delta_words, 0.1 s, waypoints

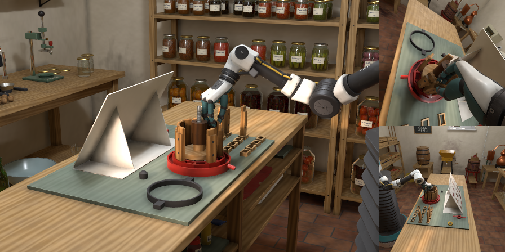R 87 487 1649, 0 100 -1, -83 -1 -56, 8, tips 14 34 124, 24 58 126, 6 58 125, -11 43 56, -22 42 51. Base. Camera 639, 0 29 96, 100 0 0

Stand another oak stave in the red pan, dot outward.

R right 1 up 9 away 2 cw 1 open 6t500497500i500503500m500503500r500500500l501499501 B500501500
